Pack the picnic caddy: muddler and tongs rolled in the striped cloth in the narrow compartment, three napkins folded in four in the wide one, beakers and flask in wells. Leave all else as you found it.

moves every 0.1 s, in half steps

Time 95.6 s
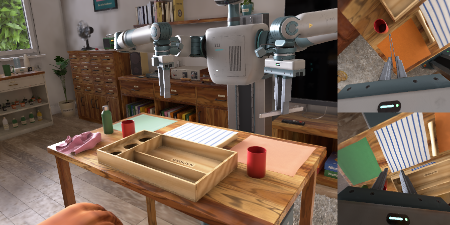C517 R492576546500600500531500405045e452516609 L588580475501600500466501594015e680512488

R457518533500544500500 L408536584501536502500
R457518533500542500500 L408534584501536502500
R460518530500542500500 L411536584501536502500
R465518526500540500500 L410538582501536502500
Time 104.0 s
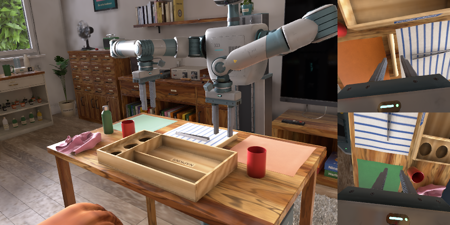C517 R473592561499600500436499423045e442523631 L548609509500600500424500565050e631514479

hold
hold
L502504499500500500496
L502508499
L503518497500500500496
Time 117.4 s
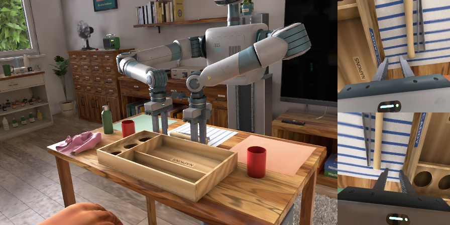C517 R486622537500600500436500424040e453542606 L524622505500600500564500577040e608526481

R503510500 L503508497
L503510497
R503512500
L503512497
R503514500
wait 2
R503512500 L503510497
R503510500 L503508497
R503506500e473500549 L503506497
Re473500549 L503504497
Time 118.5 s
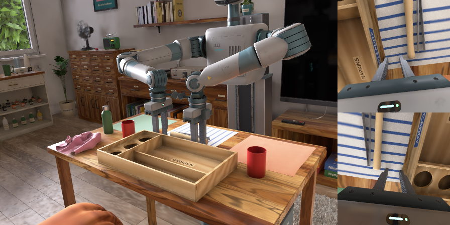C517 R486622537500600500436500424040e453542606 L524622505500600500564500577040e607526481

R503504500
hold
hold
R504504499500500500497 L503504497500500500497
hold
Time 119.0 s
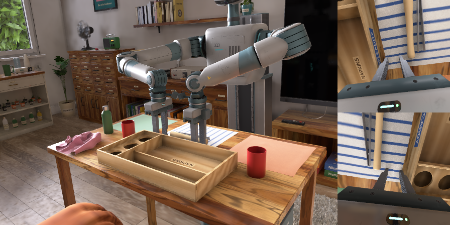C517 R486622537500600500436500424038e453541606 L524622505500600500564500577037e608526481

R503504500500500500497 L503504497500500500497
R502504499
R502504499500500500497 L502504499500500500497
hold
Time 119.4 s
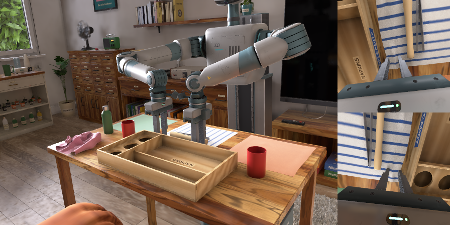C517 R486622537500600500436500424032e453541606 L524622505500600500564500577032e608526481

R502504499500500500497 L502504499500500500497
hold
R502504499500500500497 L503504497501500502497
hold
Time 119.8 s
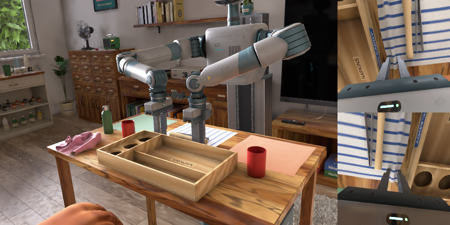C517 R486622537500600500436500424026e453541606 L524622505500600500564500577026e608526481

R502504499500500500497 L503504497500500500497
hold
R502504499500500500497 L503504500500502500497
hold
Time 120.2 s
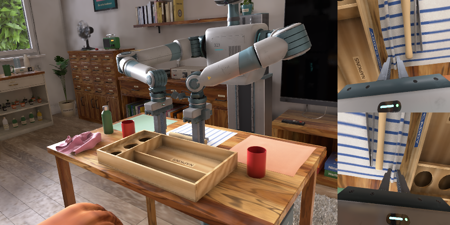C517 R486622537500600500436500424020e453541606 L524622505500600500564500577020e608526481

R502504499500500500497 L503504497500500500497
L503504497500500500500
R502504499500500500497 L503504497500500500497
hold
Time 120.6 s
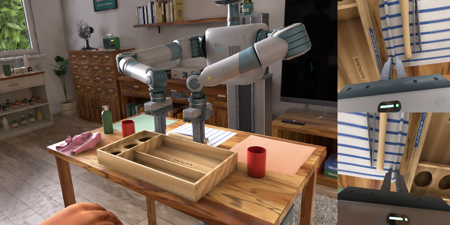C517 R486622537500600500436500424015e453541606 L524622505500600500565500576014e608526481

R503504497500500500497 L502504499500500500497
hold
R502504499500500500497 L502504499500500500497
hold
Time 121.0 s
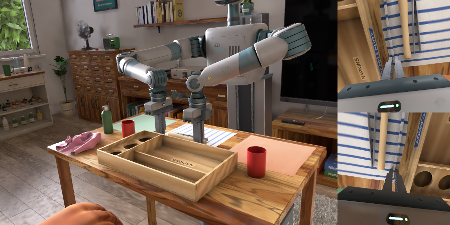C517 R486622537500600500436500424009e453541606 L524622505500600500564500576008e608526481

R502504499500500500497 L503504497500500500497
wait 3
L502502499
R503500500 L503500500
R504494502498500501500 L504492502497500503500e447480518
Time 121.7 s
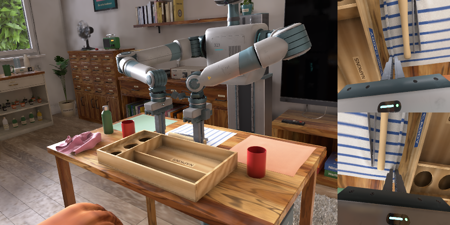C517 R486622537500600500436500424007e453541606 L524622505500600500564500576007e608526481

R505486503495500504500 L505484503495500504500e452474517
R509476505492500506500 L509476505491500508500e460466515
R512470508488500510500 L511472507488500510500e459462516
R513468510485500513500 L513470510486500514500e463460515
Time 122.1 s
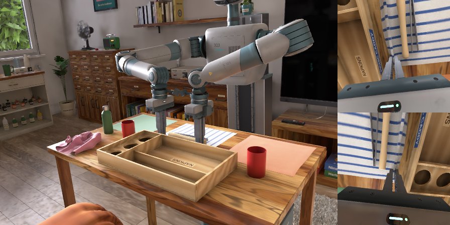C517 R487618538497600496436495424007e452539608 L525618506497600496564505576007e610523481

R513470513481500515500 L513470513483500517500
R516474516481500515500 L517474514481500518500
R518476519481500518500 L518476516480500517500
R519480520481500518500 L520482518480500517500
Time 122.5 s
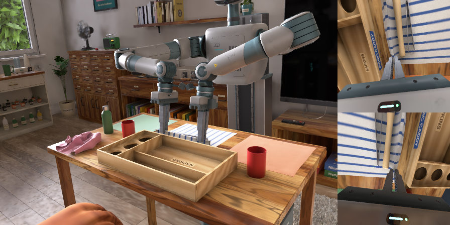C517 R489613540488598485437481425007e450536610 L527613508487598486563519575007e614518480

R521484522480500517500 L521484519480500517500
R521490522480500517500 L522490521478500518500
R523492522478500518500 L522492521478500518500
R522498521480500519500 L522498521478500518500
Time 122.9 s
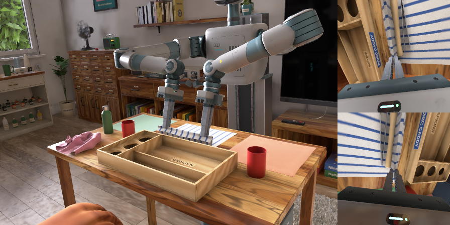C517 R492611544478594473439466428007e449536612 L530611512478594474561534572007e616517480

R522502521480500519500 L521504519478500518500
R519508520481500518500e475520557 L521510519478500518500e417506519
R518512519478500518500e475520554 L518512519478500518500
R517514517478500518500e475528554 L516512516478500518500
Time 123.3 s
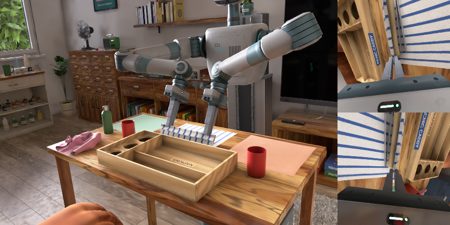C517 R495611547469587462444451433007e450539610 L533611516468587463556549567007e615519480

R516514516480500517500 L516514513480500517500
R516514513481500515500 L513514510481500515500
R512512508485500513500 L511514507485500513500
R509510505489500509500 L508510504488500510500
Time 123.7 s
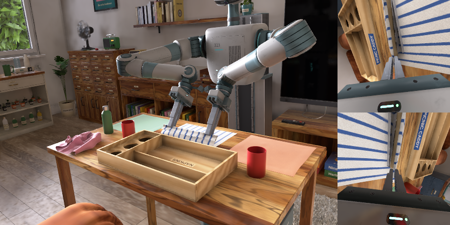C517 R497613550461579453449439439007e452545608 L535613518461580454551560561007e610525481

R505506503 L506508501492500506500
R504504502498500504500
R503504500
hold
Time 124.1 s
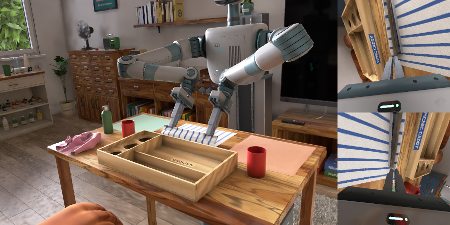C517 R497613551459577451451436441007e453547607 L535613519459577451550564559007e609527481

hold
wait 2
L502504496
L502504493
hold
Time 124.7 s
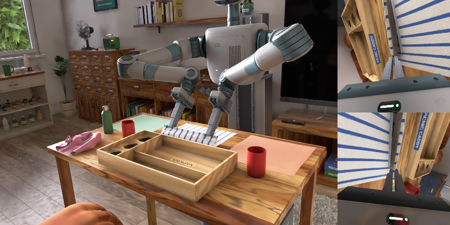C517 R497614551459577451451436441007e453547607 L535613518459577451550564559007e609527481

hold
hold
R502502499500500500518 L502504496500500500518
hold
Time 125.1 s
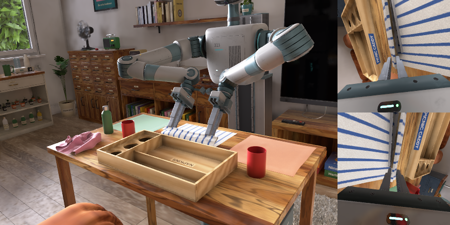C517 R497613551459577451451436441026e453547607 L535614518459577451550564559026e609527481

hold
hold
hold
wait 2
R504504499502500499515 L503502497501500502515
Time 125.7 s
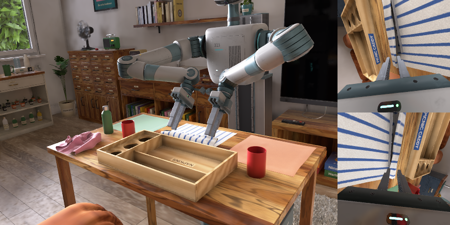C517 R497613551459577451451436441026e453547607 L535614518459577451550564559025e609527481

R506502501503500497500 L504502499502500499500
R508502506508502494500 L508502504508500494500
R513500513512502490500 L513500510512500490500
R517498517519500485500 L518500516519500485500
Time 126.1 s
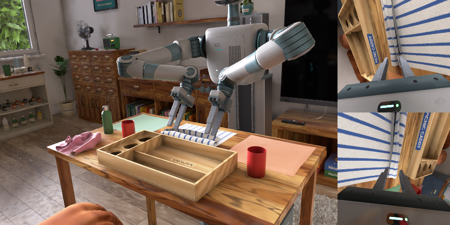C517 R498613552462581455448441438040e453546607 L536613520462581455552559562040e610526481

R522498521523500481500 L524500519523500481500
R522498523526500478500 L525498521525500480500
R523498525526500478500 L525498521526500478500e453452518
R524498526528500477500e457470580 L525500524528500477500e448452519
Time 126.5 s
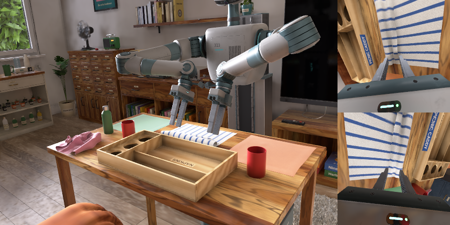C517 R502613556472590466442456431040e451542609 L540613524472590467558544569040e613521480

R526498525528500477500 L525500524528500477500
R526498525528500477500 L525500524528500477500
R527500527526500478500 L526500525527500480500
R532502533525500480500 L528502531526500481500
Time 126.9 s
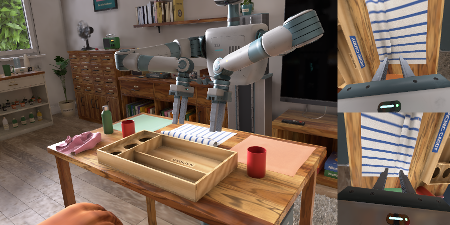C517 R506612561484597481438475426040e450538610 L544612528484597481562525574040e616517480

R536504538525500480500 L536506538523500481500
R543508545522500482500 L541508544522500482500
R545512551520500483500 L546512550520500483500
R547514554519500485500e468516571 L548516551519500485500e426496517
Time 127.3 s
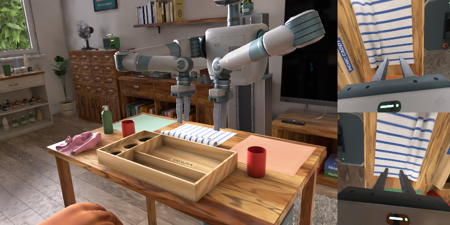C517 R512613568494600492436490424040e450539610 L550613536494600493564509576040e617517480

R545518551517500486500e468518571 L547520547515500487500
R537522542512500490500e469520570 L539524538512500490500
R530526530509500492500e469518567 L529526528508500494500
R520524518e468516568 L517524514505500496500
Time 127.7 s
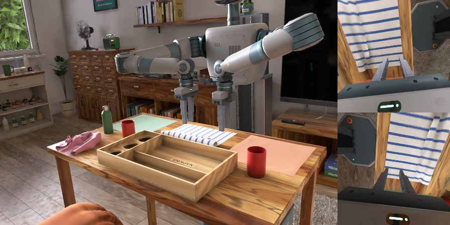C517 R518616575500600499436499423040e450541610 L556616543499600500564501577040e617520480

R510518510 L509520505
hold
R503506500
hold
hold
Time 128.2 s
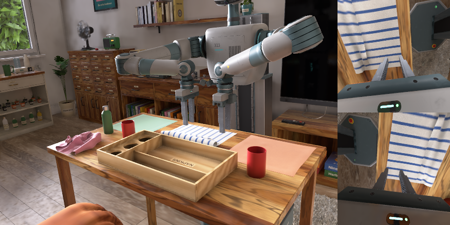C517 R518618576500600500436500423040e451543610 L557618543500600500564500577040e616522480

hold
R503504497 L502506496
R500508497 L502510496
R500516497 L502518496
R500522497 L502524496
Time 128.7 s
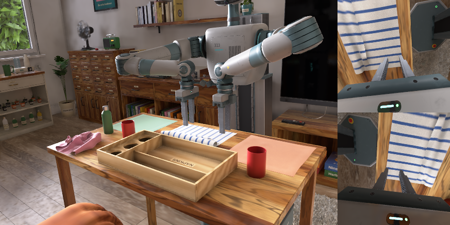C517 R518619576500600500436500423040e451544611 L557619543500600500564500577040e616522480

R500522497 L502522496
R502518496 L502518496
hold
hold
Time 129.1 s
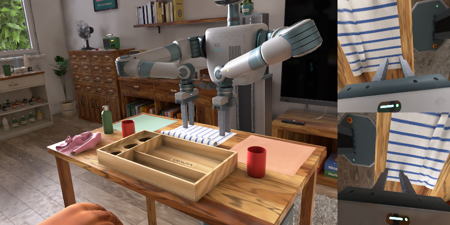C517 R518622575500600500436500423040e451546611 L556622543500600500564500577040e615524480

hold
hold
R503504500500500500497 L503506497500500500497
hold
R503504500500500500497
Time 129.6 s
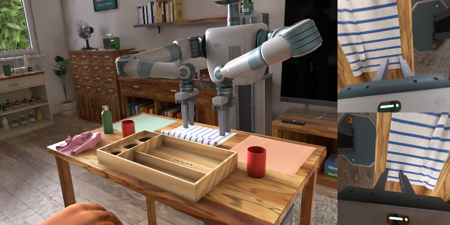C517 R518622575500600500436500423037e451546611 L557622543500600500564500577037e615524480

L502506496500500500497
R502504499502500499497
L502506496500500500497
R502504499500500500497
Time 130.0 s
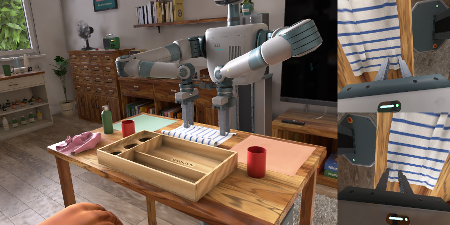C517 R518622576501600500436500423031e451546611 L556622543500600500564500577032e615524480

L503506497500500500497
R502504499500500500497
L503506497500500500497
R503504497502500499497
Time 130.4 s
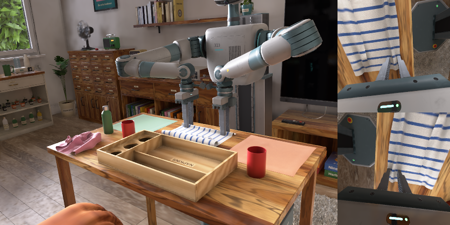C517 R518622576500600500436500423026e451546611 L557622543500600500564500577026e615524480

L502506496500500500497
R504504499501500502497
L502506496500500500497
R503504500500500500497
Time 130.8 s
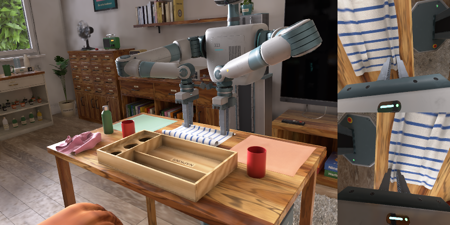C517 R518622575500600500436500423020e451546611 L556622543500600500564500577021e615524480

L503506497500500500497
R502504499502500499497
L503506497500500500497
R502504499500500500497
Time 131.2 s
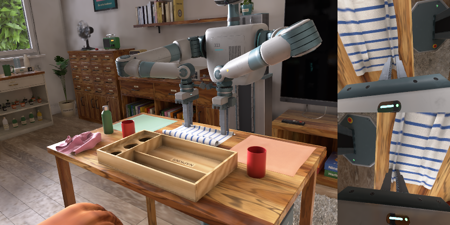C517 R518622575501600500436500423014e451546611 L556622543500600500564500577015e615524480

R502504499500500500500 L503506495501500502497
R503504500500500500497
L505506496500500500497
R503504497500500500497
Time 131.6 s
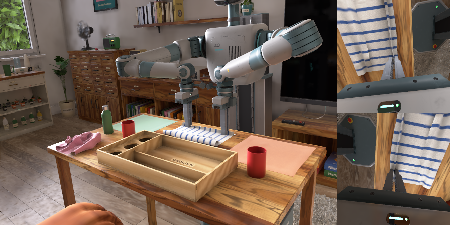C517 R518622575500600500436500423007e451546611 L556622543500600500564500577009e616524479

L503506497500500500497
R502504499
L503506497500500500497
hold
